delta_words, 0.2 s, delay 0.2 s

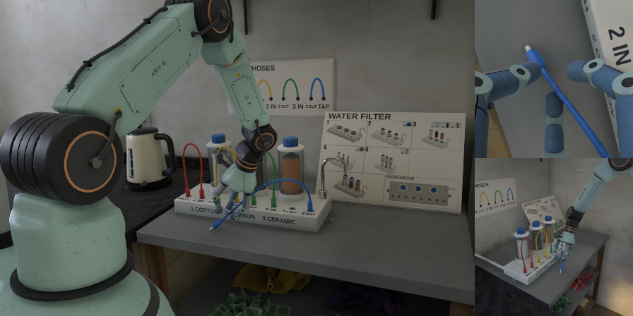R -54 435 1040, -38 89 23, 90 29 33, 28, tips 0 -22 146, 19 11 146, -19 11 147. Base. Camera 495, -2 27 96, 100 6 0

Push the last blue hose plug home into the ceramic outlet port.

R left 23 down 28 near 1 tipnear 9 cw 2 tipleft 3 open 1i500500500m500500500 B500500500
